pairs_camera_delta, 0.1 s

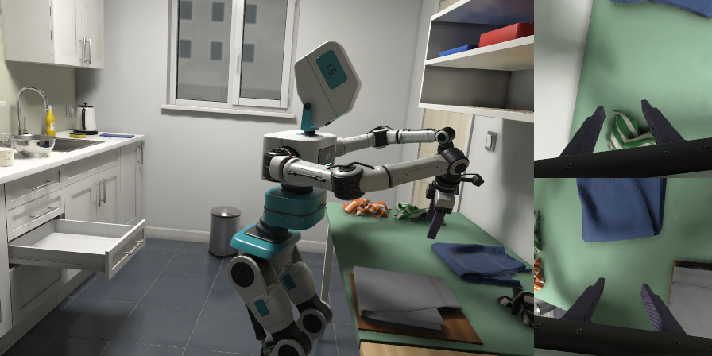R 519 151 1347, 0 77 64, -23 62 -75, 70. L 775 69 1815, 17 94 29, -91 26 -31, 70. Base. Camera 1353, 7 -98 -20

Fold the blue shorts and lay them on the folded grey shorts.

R: position x=+11 y=+6 z=+1 rotation rx=-3.2 ry=+7.3 rz=+1.5 | L: position x=-13 y=+11 z=-26 rotation rx=-0.5 ry=+2.3 rz=+1.2 | base forward=+0 left=+0 turn_left=+0.0
